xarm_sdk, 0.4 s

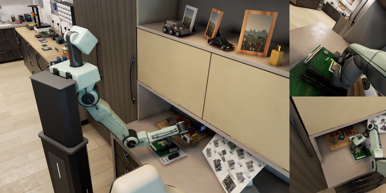R 535 -242 26, 4 11 -99, 44 89 12, 20, tips 22 30 129, 23 83 131, 8 54 76, -13 51 67. Base. Camera -702 -895 1148, 73 49 -47, 56 -83 1
arm.set_servo_cartesian([535.0, -242.1, 25.6, 173.1, -0.6, 154.0])
arm.set_gripper_position(146)
arm.move_thumb(22.2, 29.7, 129.1)
arm.move_index(22.6, 82.8, 130.8)
arm.move_middle(8.3, 54.3, 75.9)
arm.move_ring(-13.4, 51.5, 67.1)
base.move(0.0, 0.0, 0.0)

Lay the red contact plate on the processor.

arm.set_servo_cartesian([535.1, -242.2, 43.1, 173.2, -0.6, 154.0])
arm.set_gripper_position(131)
arm.move_thumb(22.2, 30.6, 128.9)
arm.move_index(22.5, 82.6, 130.5)
arm.move_middle(8.3, 52.0, 86.6)
arm.move_ring(-13.4, 49.8, 75.0)
